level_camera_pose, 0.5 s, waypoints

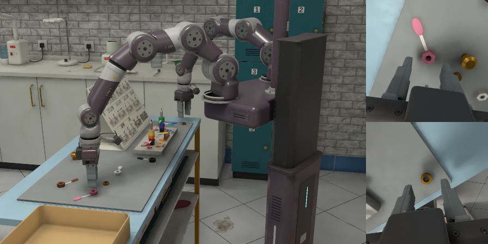R 0 636 2090, -1 100 1, 61 0 79, 44. L -304 636 1347, -1 100 0, -12 0 99, 47. Base. Camera 698, 0 31 95, 100 1 0
R500659773499600501561500579044 L424659587499600500488500599047 B500500500

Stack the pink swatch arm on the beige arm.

L423669587499600500490500599036
